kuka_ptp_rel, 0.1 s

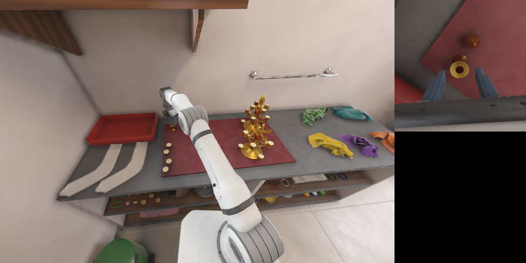R joints -28 64 42 0 74 64, 713 351 81, 0 0 -100, -58 -81 0, 50. Torso joints 457. Base. Camera 5 152 691, 71 2 -70, 3 -100 0

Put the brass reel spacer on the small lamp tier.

PTP_REL {A1 -0.03, A2 0.29, A3 0.18, A4 0.00, A5 -0.48, A6 0.03}
